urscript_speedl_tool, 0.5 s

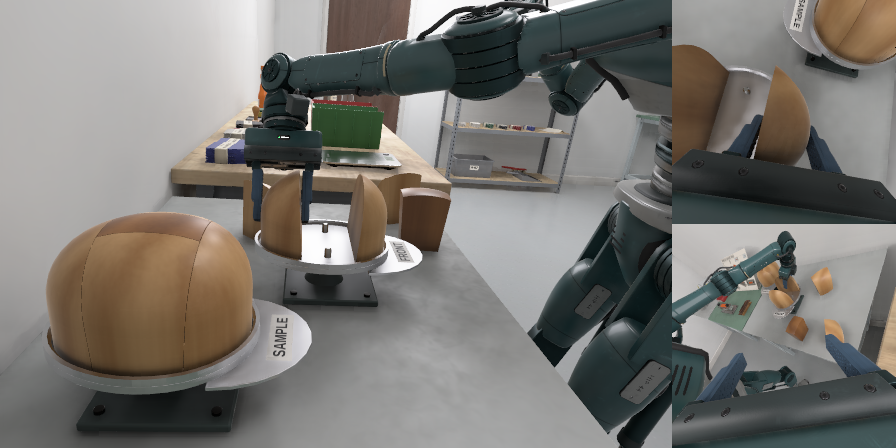R 325 -48 1010, -48 56 -67, -61 34 72, 110. L -64 215 623, 4 87 -48, -100 1 -7, 57. Base. Camera 326, 2 34 94, 100 -7 0

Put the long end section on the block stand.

speedl(in_tool([0.000, 0.000, 0.000, 0.00, 0.00, 0.00]), a=5) # right
rq_move(0) # right
speedl(in_tool([0.000, 0.000, 0.001, 0.00, 0.00, 0.00]), a=5) # left
rq_move(78) # left
set_base([0.000, 0.000, 0.000])
